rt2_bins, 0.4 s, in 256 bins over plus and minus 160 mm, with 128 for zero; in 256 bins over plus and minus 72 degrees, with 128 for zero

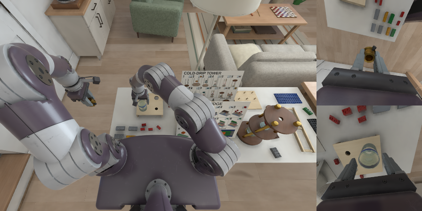R 436 115 860, -1 -1 -100, 0 100 -1, 76. L 319 337 1083, 0 -1 -100, -100 -4 0, 29. Base. Head 0 62. Camera 6 2 1624, 47 0 -88, 0 -100 0

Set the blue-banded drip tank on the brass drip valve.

0 128 128 117 128 128 128 48 128 128 128 128 128 128 192 128 128 128 128 128
